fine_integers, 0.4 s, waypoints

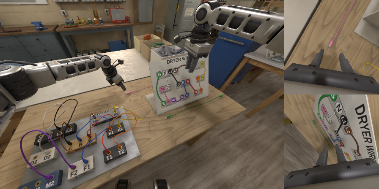R 547 -235 1054, -2 -6 -100, 99 13 -3, 26. L 595 133 894, 22 -26 -94, -76 -64 0, 50. Base. Head 0 45. Camera 121 0 1294, 71 0 -71, 0 -100 0
54717,-23523,105359,20577,23387,-936,2558,59480,13335,89394,26843,-12476,4694,4963,0,0,0,15,7846

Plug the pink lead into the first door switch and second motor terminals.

54719,-23522,105358,20576,23388,-935,2558,60024,12689,88396,26843,-12474,4689,2763,-16,-4,2,12,7845
